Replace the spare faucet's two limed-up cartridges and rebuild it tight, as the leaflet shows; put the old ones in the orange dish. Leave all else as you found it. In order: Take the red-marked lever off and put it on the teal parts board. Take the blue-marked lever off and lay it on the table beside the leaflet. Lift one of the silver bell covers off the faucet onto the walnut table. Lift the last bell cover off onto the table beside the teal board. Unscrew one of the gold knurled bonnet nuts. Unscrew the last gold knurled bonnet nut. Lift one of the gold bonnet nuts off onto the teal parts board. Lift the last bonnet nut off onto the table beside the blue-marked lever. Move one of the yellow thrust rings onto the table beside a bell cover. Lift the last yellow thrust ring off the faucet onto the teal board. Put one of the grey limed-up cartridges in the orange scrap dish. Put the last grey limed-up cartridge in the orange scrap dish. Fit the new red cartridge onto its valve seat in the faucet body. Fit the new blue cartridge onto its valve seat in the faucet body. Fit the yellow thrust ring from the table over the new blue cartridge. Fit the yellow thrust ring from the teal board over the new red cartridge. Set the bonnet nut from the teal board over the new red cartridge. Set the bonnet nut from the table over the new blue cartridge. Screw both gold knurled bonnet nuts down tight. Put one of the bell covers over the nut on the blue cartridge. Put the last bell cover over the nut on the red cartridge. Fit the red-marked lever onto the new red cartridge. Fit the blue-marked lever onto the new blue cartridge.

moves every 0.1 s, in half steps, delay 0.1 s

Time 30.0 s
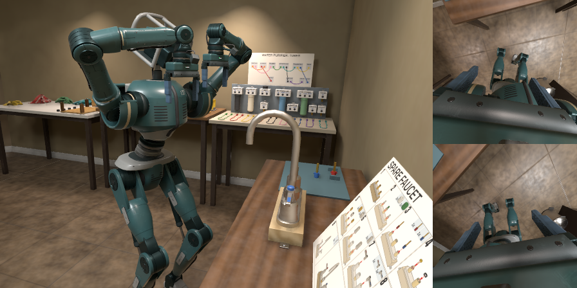C515 R472534508500600500432500427110e404490480 L500524564499600500431499427110e532486630

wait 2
L495502497499498502500
L488504495498496509500
L481504493496494514500
L472504490496492520500e502504506
L462504486493488525500e502502508
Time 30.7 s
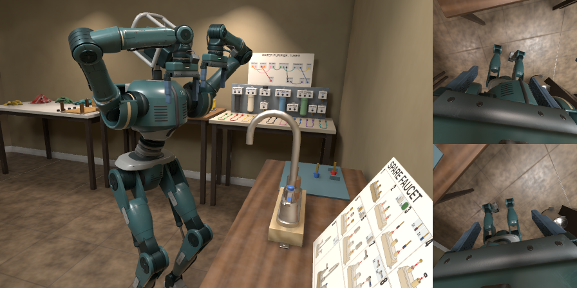C515 R472534508500600500432500427110e404490480 L497524563492600497434493425110e533486630

L458502483493484531500e505506509
L453498481492480538500e507508510
L445492477492476544500e509510510
L441484471493472548500e509512510
L440476468495466554500e509514510
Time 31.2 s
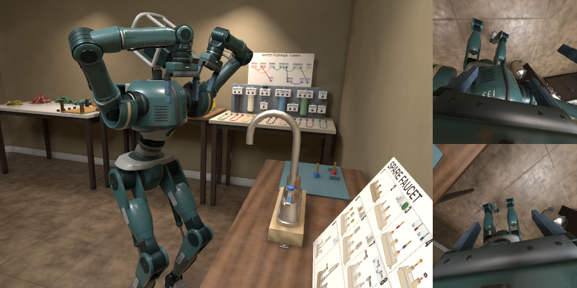C515 R472534508500600500432500427110e404490480 L482523557458589486459467415110e534488633

L443466463497462559500e510514512
L450452457498458565500e512514513
L461442451502452570500e513516515
L475432445508448575500e513518515
L493424440511444578500e511520516
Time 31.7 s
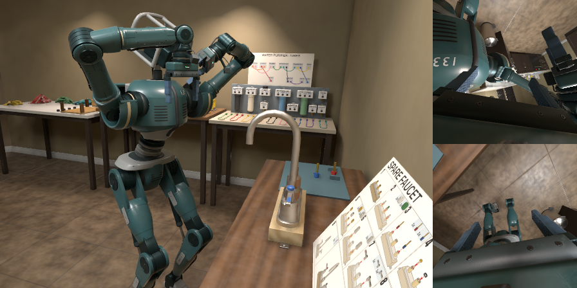C515 R472534508500600500432500427110e404490480 L471510545425553461519462410110e537492636

L514422435514442583500e511520517
L539422434519440586500e512522519
L566430433523436591500e512522519
L591442433525436593500e513524521
L614460441528436596500e511524522
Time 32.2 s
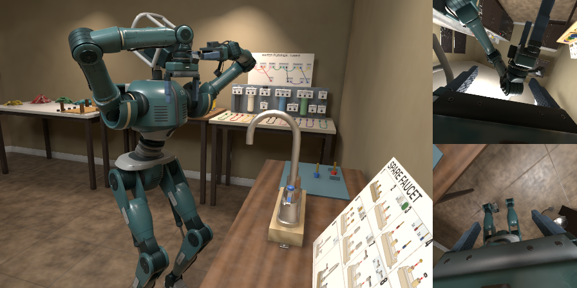C515 R472533508500600500432500427110e404490480 L483491528435505424575519437110e540497641

L633480448531434597500
L643506462533434597500
L649534477535436596500
L646562494537436596500
L639586511537436596500e506524521
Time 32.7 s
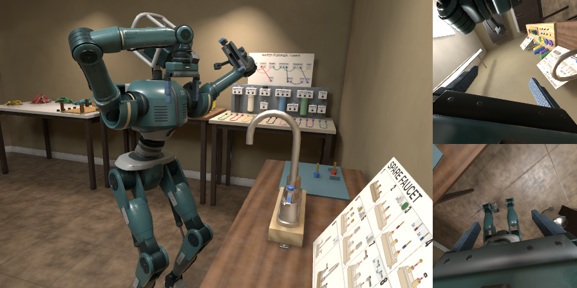C515 R472534508500600500432500427110e404490480 L517494519485497401551585490110e542502646

L625606528537436591500e510528518
L607622543540438586500e507526517
L585632560541438582500
L560636574542440577500
L538634585542442571500
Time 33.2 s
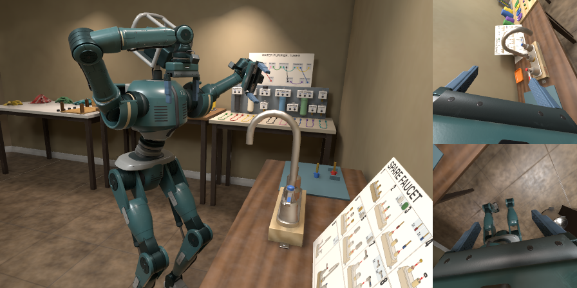C515 R472534508500600500432500427110e404490480 L546528532530545416460586531110e543510652

L519626592544446564500
L500614598545450560500
L486600600543454554500
L477584597543460546500
L469570593541464540500
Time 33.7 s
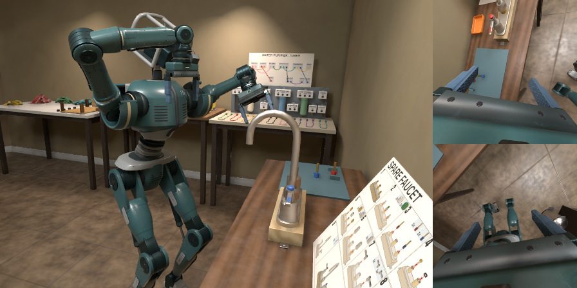C515 R472533508500600500432500427110e404490480 L545557558525586456412539526110e544515656

L465556587539468534500
L466544581536474529500
L467534570533478526500
L472524560529482521500
L475516549524486516500
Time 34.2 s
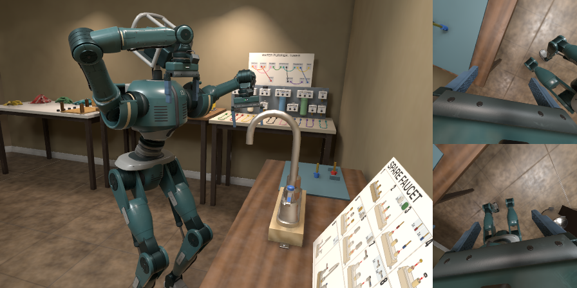C515 R472533509500600500432500427110e404490480 L537567577508599487401510512110e543518659

L480510539519490513500
L485506527513494509500
L492504515508496506500
L498502507
L501500502
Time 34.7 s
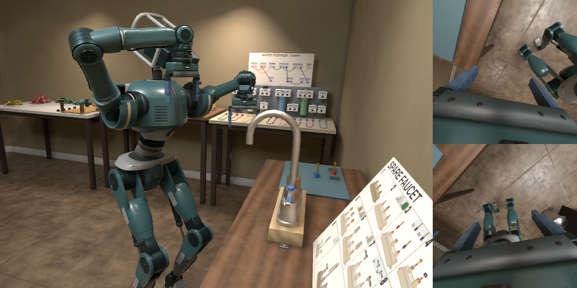C515 R472534508500600500432500427110e404490480 L533569585499600500400499505110e543520660

hold
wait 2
R501500504502500499500
R504502513508502498500
R507504523513506496500e498500499
R512504532519508494500e496500501
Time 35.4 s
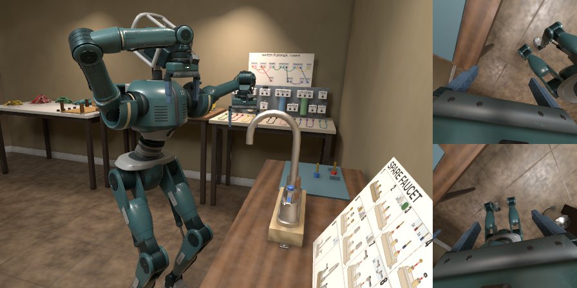C515 R473534510501600504431504428110e404491479 L533569585500600500400500506110e543520660

R515502544527510494500e496500499
R518498555533514492500e497504497
R521492563539518492500e494504495
R524486568546522493500e494504495
R532476572552528493500e493504496
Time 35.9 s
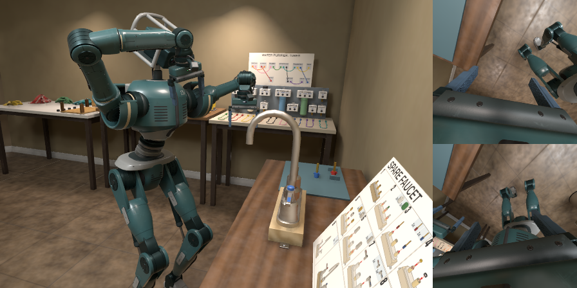C515 R478533526510593536422530445110e403491479 L533569585500600500400500506110e543519660

R537466575557532494500e493506496
R542454571562538496500e492506494
R548440563568544498500e492506494
R557430550574548503500e490506495
R563422531577554506500e492508494
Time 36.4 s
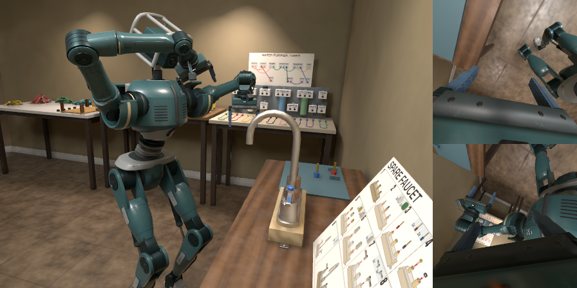C515 R488521542529565570413548492110e402492478 L533569585500600500400500506110e543519660

R572418510579560512500e491510492
R576420484582564517500e491510492
R581426455584566523500e490508495
R581442428585570527500e490508495
R578462406586572531500e489510493
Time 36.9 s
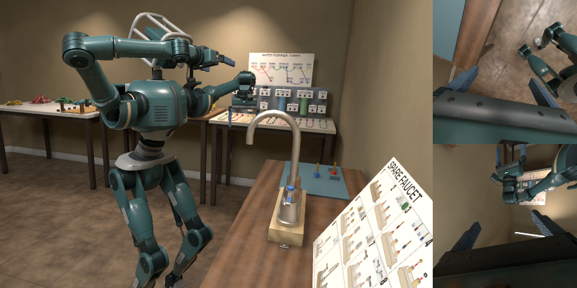C515 R508501539566517573425511565110e400493477 L533569585500600500400500506110e543520660

R568490386586574537500e489510493
R555518369585576541500
R539548363582576545500e489510493
R518574365580574545500e491510492
R498602373576574551500e492510494
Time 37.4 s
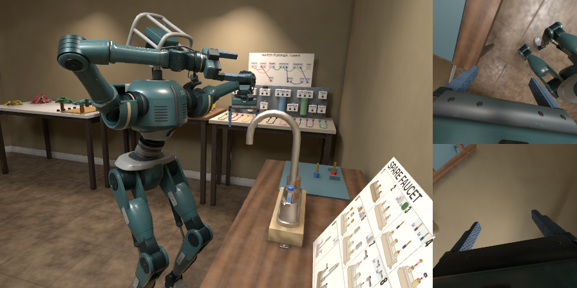C515 R523508505597514518497428570110e397496475 L533569585500600500400500506110e543519660

R475616387572572552500e492508494
R451628406568570553500e491506497
R432630426562566555500e493506496
R416630450556562556500
R405620470552558556500
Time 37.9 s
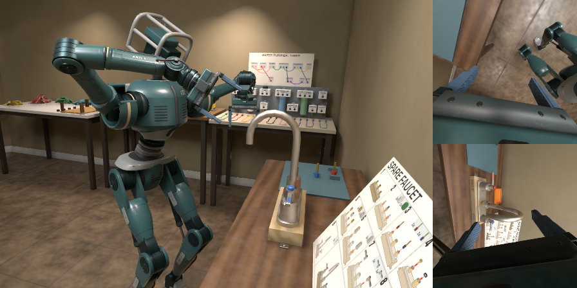C515 R512537483582555484557418509110e395498474 L533569585500600500400500506110e543519660

R399608488546554555500
R397592503541546555500
R398576514536540552500
R402562521531536547500
R411548524528532544500
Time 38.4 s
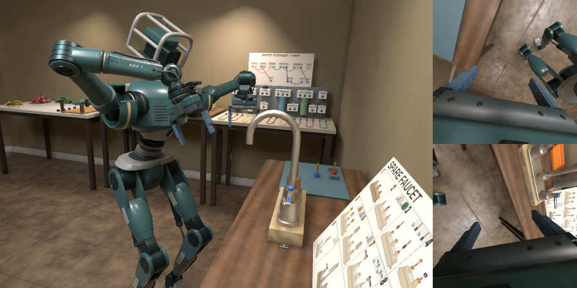C515 R485561482537592485579461453110e393499473 L533569585500600500400500506110e543519660

R420534526524526539500
R432524524518520534500
R444516523514514527500
R459510516511510522500
R472506510506508515500
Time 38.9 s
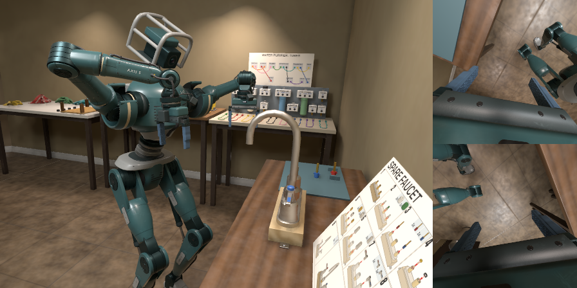C515 R466569488504600498574496433110e392501472 L533569585500600500400500506110e543519660

R485502506504504507500
hold
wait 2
B501499501
B504497503
B510493508
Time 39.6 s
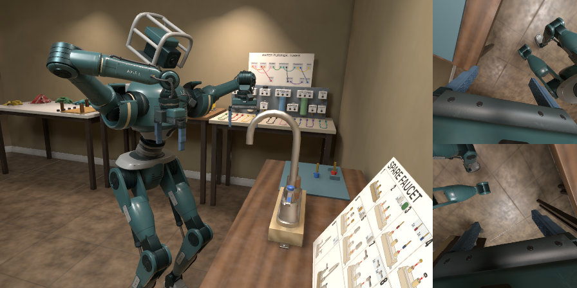C515 R464569489500600500573500432110e392501471 L533569585500600500400500505110e543519659

B517487513
B524482519
B530478523
B535475528
B540472531
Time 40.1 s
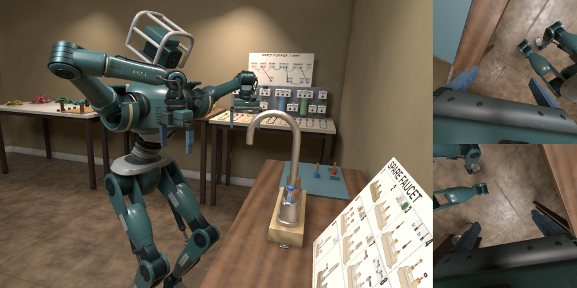C515 R473569477501600500577500437110e404501453 L536569577500600499400500499110e541519651

B544469534
B547466537
B550465539
B551464540
B551464540
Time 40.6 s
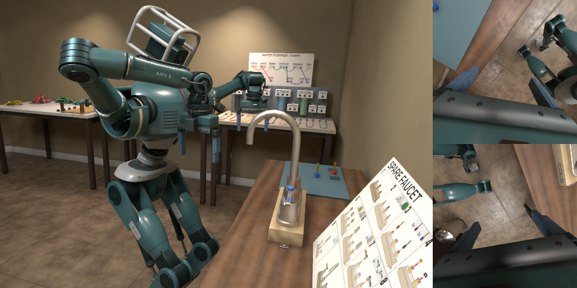C515 R494569454501600500585500448110e430501420 L543569562500600500401500486110e539519635

B551464540
B550465538
B548466537
B544468535
B540471532
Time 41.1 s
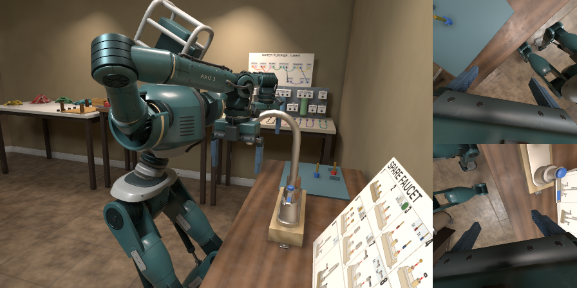C515 R521569433500600500592500460110e461501390 L554569547500600500404500472110e538519619

B535475528
B530478524
B525482519
B519487514
B512492509
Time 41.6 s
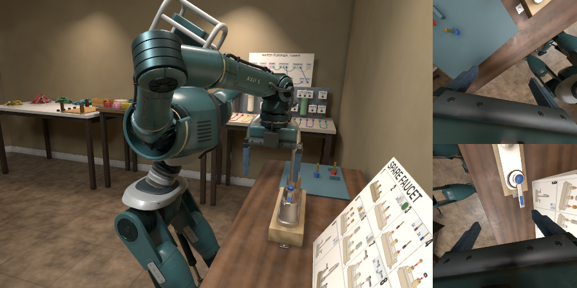C515 R537569422500600500595500468110e478501377 L561569538500600500407500464110e539519610

B505496504
hold
hold
hold
hold
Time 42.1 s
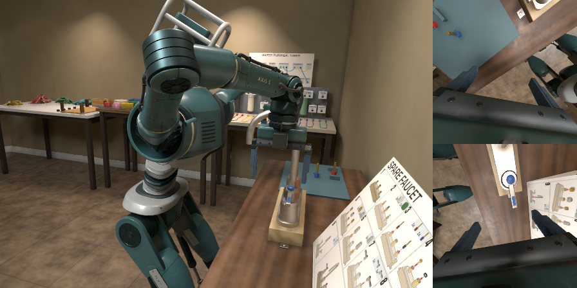C515 R541569420500600500595500470110e482501374 L562569537500600500407500462110e539519609

hold
R506502507500500500460 L500500487500504500460
R513502515500500500460e522504504 L504502472500510500460e525488478
R519504522500500500460e530508504 L507502448500520500460
R519504523500500500460e532504509 L509504426500528500460
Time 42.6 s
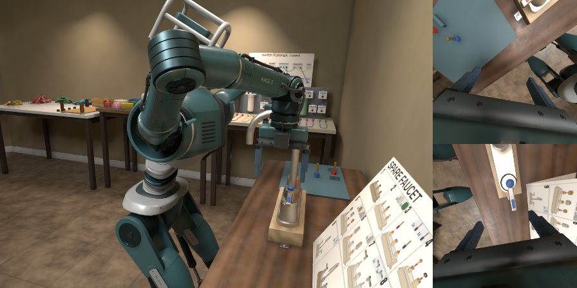C515 R543570423500600500595500470088e486501375 L563569531500600500405500469090e544516604

R526506530500500500460 L510504414500532500460
R532506538500500500463 L511504409500534500461
R535506540 L513504409499536498500
R529504535 L513504409499536498500
R520504525500502500500 L510504407498534499500e540482411
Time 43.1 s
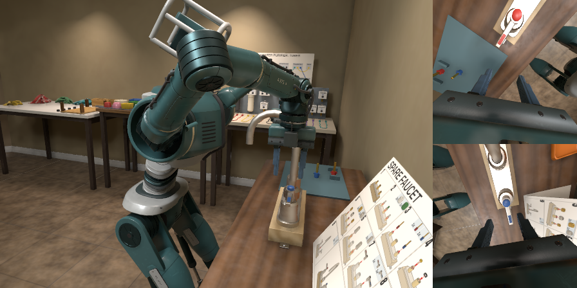C515 R550571431500600500595500470047e496500380 L566570510500600501400500497050e556507586

R515502516 L510504407498534501500e534484411
R512502511 L511504411500534500500e528490412
R507502508 L511504417499530498500e524498420
R504500505 L508502441499522498500e517502445
R504500505 L504500465498514501500e509502468
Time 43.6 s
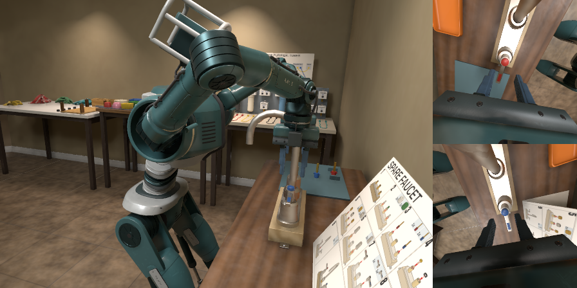C515 R553571435500600500595500469042e501499384 L569572486500600501404500527042e565504560

R503500503 L504500484
L502500493500502500500
L501500498499502498500
hold
L500500500
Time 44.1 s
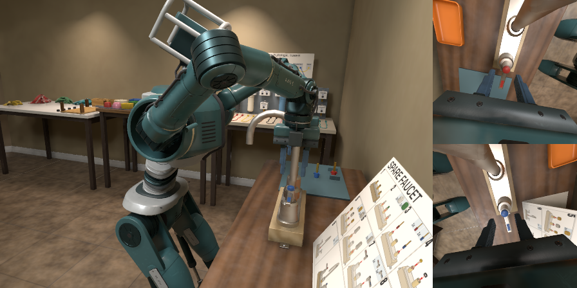C515 R553571436500600500595500469042e501499384 L569571484500600500405500531042e566504558

hold
hold
R500512500 L496510501
R500526500 L493522504
R499544498e511510501 L495542504
R499556498e515512502 L498554501
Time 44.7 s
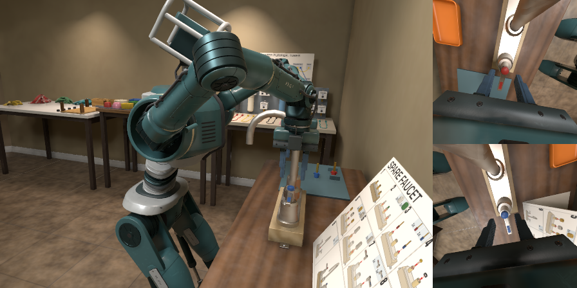C515 R553577436500600500595500469042e503501384 L568576485500600500405500531042e567506558

R499558498 L498556501501502502500
R499550498 L500546500
R499536498 L500534500
R498524501 L498524501
R500512500 L500512500
